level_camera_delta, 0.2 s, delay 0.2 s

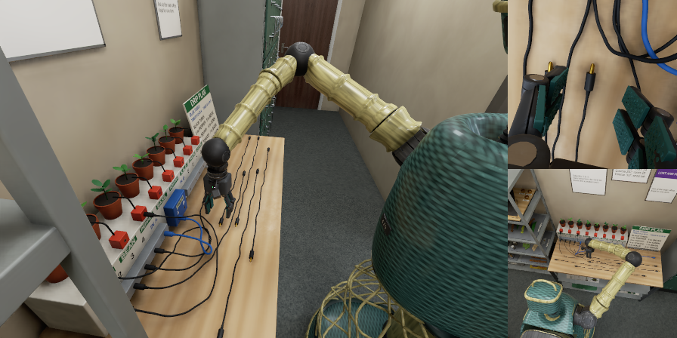R -104 582 614, 0 100 0, -97 0 23, 64. Base. Camera 652, 2 55 83, 100 -3 0

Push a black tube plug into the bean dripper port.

R500506504501496499460 B500500500
